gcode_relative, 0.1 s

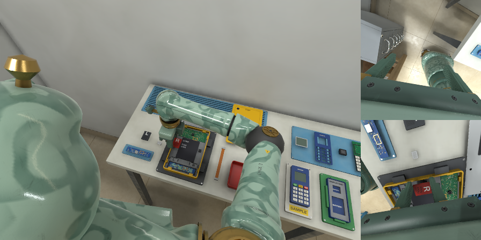R 464 -69 52, -2 -1 -100, 98 -18 -2, 39. L 389 323 132, 0 0 -100, 0 -100 0, 110. Base. Camera 64 -167 751, 58 9 -81, 14 -99 -1

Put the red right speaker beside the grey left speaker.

T1 G91 G1 X15.5 Y13.1 Z-2.9 A0.0 B0.0 C0.0 S34.1
